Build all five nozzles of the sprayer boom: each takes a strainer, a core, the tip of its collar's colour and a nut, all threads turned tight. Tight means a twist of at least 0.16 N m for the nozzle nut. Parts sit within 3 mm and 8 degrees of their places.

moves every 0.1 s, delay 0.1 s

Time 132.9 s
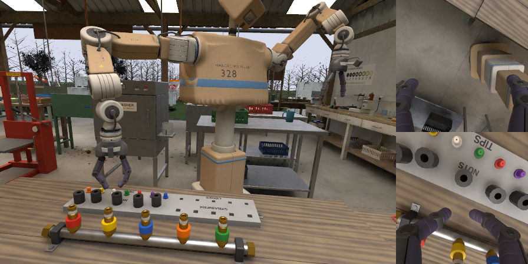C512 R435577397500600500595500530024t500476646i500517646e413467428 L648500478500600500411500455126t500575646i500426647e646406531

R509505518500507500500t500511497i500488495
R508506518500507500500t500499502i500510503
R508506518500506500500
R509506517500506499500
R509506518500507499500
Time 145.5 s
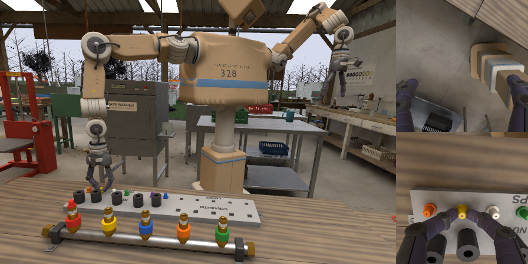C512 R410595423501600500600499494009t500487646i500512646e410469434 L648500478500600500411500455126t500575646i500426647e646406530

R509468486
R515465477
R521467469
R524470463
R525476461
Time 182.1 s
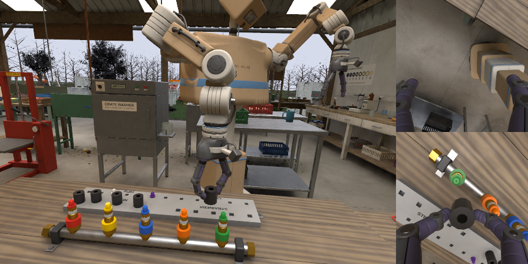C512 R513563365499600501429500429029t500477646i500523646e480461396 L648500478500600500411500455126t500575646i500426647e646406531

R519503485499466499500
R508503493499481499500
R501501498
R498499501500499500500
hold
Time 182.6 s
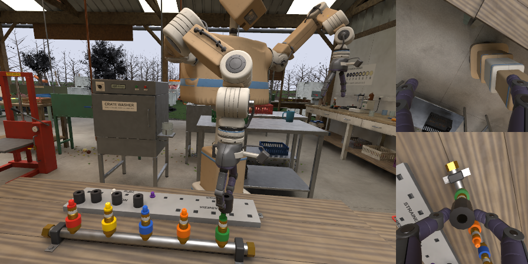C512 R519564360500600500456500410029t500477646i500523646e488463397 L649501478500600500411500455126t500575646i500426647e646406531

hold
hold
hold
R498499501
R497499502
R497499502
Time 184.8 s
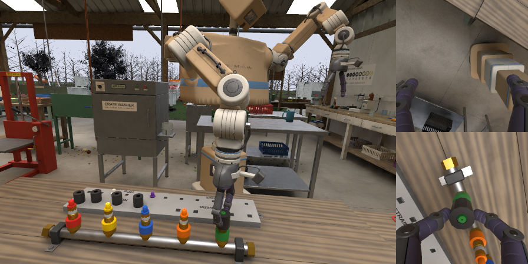C512 R518576361500600500455500410029t500477646i500522646e491473399 L649501478500600500411500455126t500575646i500426647e646406531

hold
R498499501500515500500t500517494i500477491
R498499502500532500500t500527488i500464482
R499499502500546500500t500531485i500459477
R498499501500553500500i500458477
R498499501500557500500
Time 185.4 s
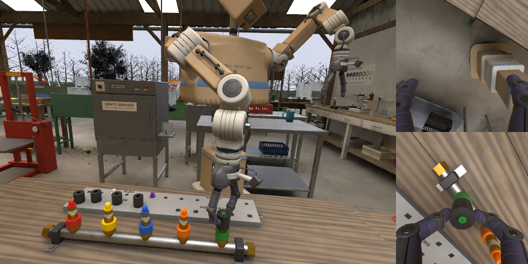C512 R518576361500600500425500434027t500478645i500522646e491475399 L649501478500600500411500455126t500575646i500426647e646406531

R498499501499557500500
R498499501499559500500
R498499501500558500500
R498499502500558500500
R498499502500558500500
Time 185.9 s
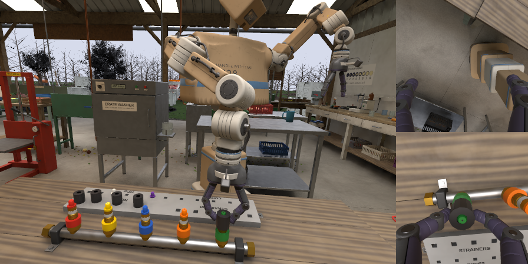C512 R518577361500600500405500531027t500478645i500522646e491480400 L649501478500600500411500455126t500575646i500426647e646406531

R498499502500558500500
R498499502500557500500
R497499502500557500500
R497499502500559500500
R498499502500559500500
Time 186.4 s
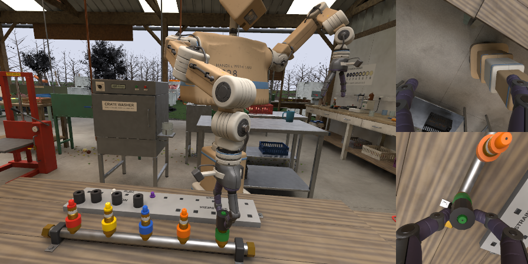C512 R519577361500600500478500598027t500478645i500522646e493483401 L649501478500600500411500455126t500575646i500426647e646406531

R498499502500558500500
R498499503500557500500
R498499503499557500500e500503500
R498499503499557500500
R498499503500557499500
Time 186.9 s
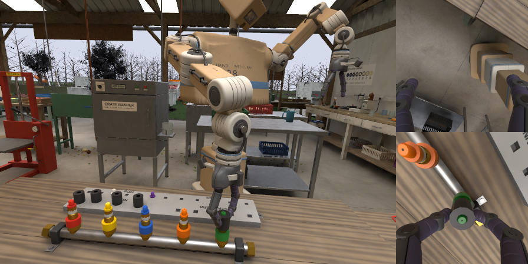C512 R518577360500600500575500567027t500478645i500522646e495485403 L649501478500600500411500455126t500575646i500426647e646406531

R498499503500558499500
R498499503500558500500
R498499503499557500500
R498499503499559500500
R498499502500558499500
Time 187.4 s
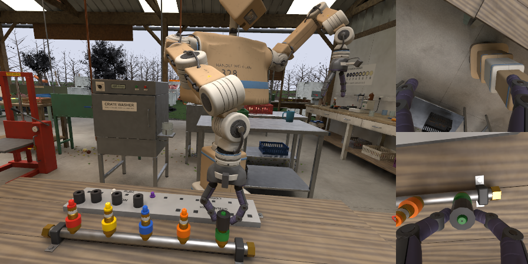C512 R518577360500600500595500470027t500478645i500522646e493486403 L649501478500600500411500455126t500575646i500426647e646406531

R499499502500558499500
R499499502500558500500
R499499502500557500500
R499499502499557500500
R498499502499557500500
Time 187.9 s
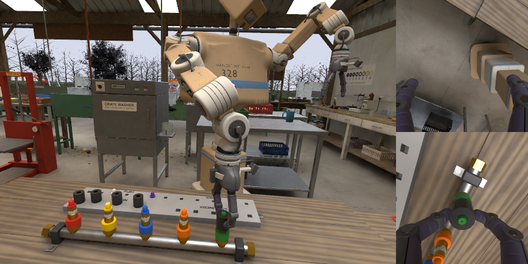C512 R518577361500600500523500403027t500478645i500522646e492488403 L649501478500600500411500455126t500575646i500426647e646406531

R498499502499549500500
R498499501500540500500
R498499501500524499500
hold
R498499501499501500500
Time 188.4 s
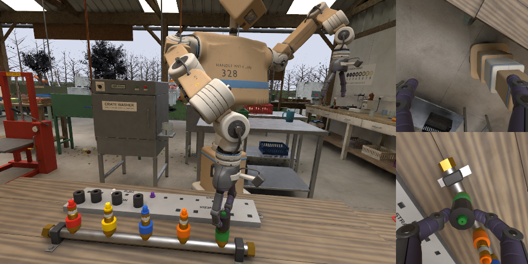C512 R518577361500600501447500415027t500478645i500522646e490489403 L649501478500600500411500455126t500575646i500426647e646406531

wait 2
Rt500523491i500467485
Rt500508498i500488497
Rt500499500i500501500
Rt500497500i500503500
Rt500496500i500505500
Rt500494500i500507500
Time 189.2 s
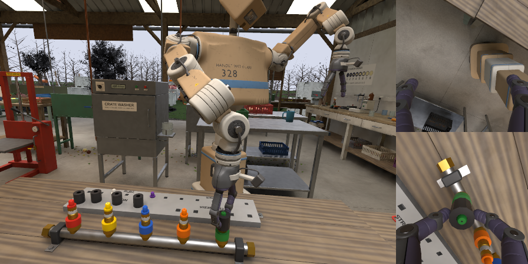C512 R518577361499600500446500416032t500475646i500524646e490490403 L649501478500600500411500455126t500575646i500426647e646406531

Rt500494500i500505500
Rt500497500
R499498503500497499500
R499498503500485499500
R499498502500470500500
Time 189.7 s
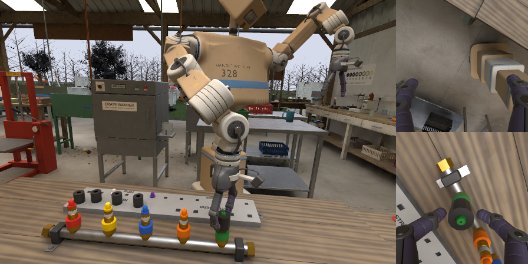C512 R518577361500600500447500415044t500469646i500530646e490490403 L649501478500600500411500455126t500575646i500426647e646406531

R499497501500456500500
R500498502500447500500
R499498503500442500500
R498498503500441500500
R498497503500441500500
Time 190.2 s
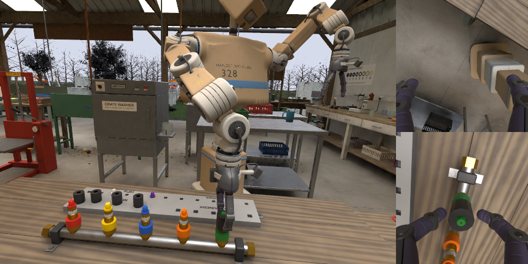C512 R518578360500600500533500406044t500469646i500530646e492488403 L649501478500600500411500455126t500575646i500426647e646406531

R499497503500443499500
R499498503500442499500
R498498503500441500500
R498498503500443500500
R498498503500443500500
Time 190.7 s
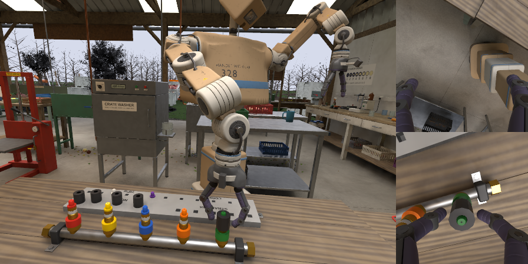C512 R518577360500600500598500482044t500469646i500530646e494486403 L649501478500600500411500455126t500575646i500426647e646406531

R498498503499443500500
R498498503500441500500
R498498503500443500500
R499497503500443500500
R498498504500442500500
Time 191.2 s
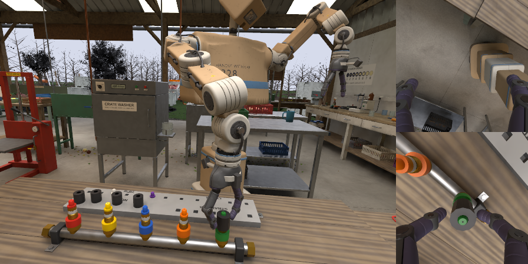C512 R518577360500600500574500567044t500469646i500530646e496485403 L649500478500600500411500455126t500575646i500426647e646406531

R498497503500443500500e497495497
R497498503500442500500
R496499504500443500500
R498498503500443500500e499497500
R498498503500441500500
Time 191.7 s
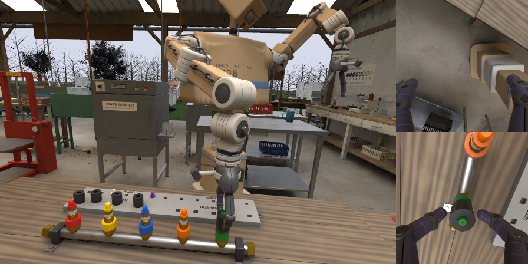C512 R518577360500600500479500598044t500469646i500530646e493483402 L649501478500600500411500455126t500575646i500426647e646406531

R499498502500443500500
R498498502500442500500
R499498502500442499500
R498498502500442499500
R498498502500443500500
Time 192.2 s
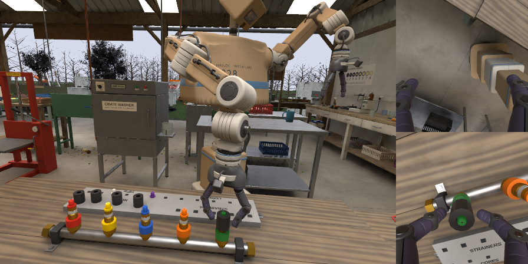C512 R518577361500600500404500529044t500469646i500530646e492480400 L649501478500600500411500455126t500575646i500426647e646406531

R498498502500444500500
R499499502500443500500
R499499502500444499500
R499498502500449499500
R498498502500460500500
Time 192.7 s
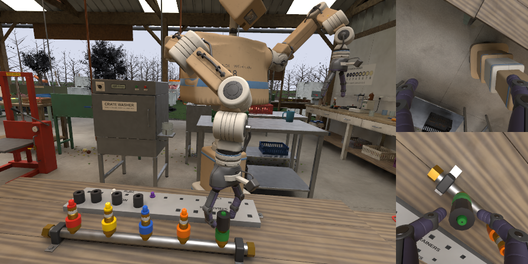C512 R518577361500600500426500433044t500469646i500530646e492475399 L649501478500600500411500455126t500575646i500426647e646406531

R499498501500476500500
hold
hold
Rt500504500i500496500
hold
